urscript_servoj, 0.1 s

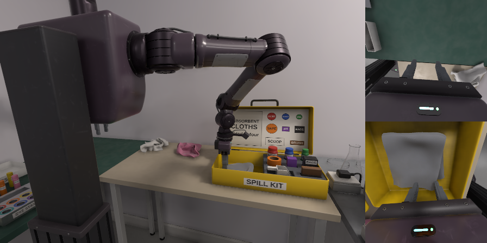R joints 84 74 -120 106 -56 -11 31, 366 -369 57, 0 0 -100, -100 3 0, 41. L joints 104 64 -118 110 -73 0 39, 429 308 182, 0 0 -100, 100 -10 0, 50. Torso joints 821. Base. Camera -461 -422 450, 94 27 -22, 27 -96 -5
servoj([1.4663, 1.2860, -2.0909, 1.8584, -0.9709, -0.1995, 0.5449]) # right
rq_move(161) # right
servoj([1.8180, 1.1119, -2.0626, 1.9238, -1.2766, 0.0052, 0.6871]) # left
rq_move(139) # left
set_torso([0.821])
set_base([0.000, 0.000, 0.0000])

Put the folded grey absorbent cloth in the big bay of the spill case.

servoj([1.4582, 1.2871, -2.0834, 1.8811, -0.9761, -0.2138, 0.6148]) # right
rq_move(125) # right
servoj([1.8177, 1.1113, -2.0627, 1.9229, -1.2763, 0.0055, 0.6869]) # left
set_base([0.000, 0.000, 0.0002])
